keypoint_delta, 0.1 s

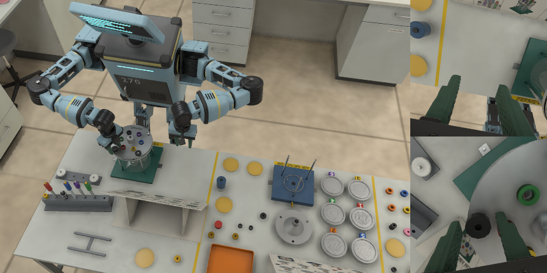R -417 1323 895, 0 100 0, 56 0 83, 42. L -90 1225 851, 0 100 0, -98 0 20, 45. Base. Camera 1539, 0 81 59, 100 0 0

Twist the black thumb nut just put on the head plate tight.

R499501500501500499500500500 L500500500 B500500500
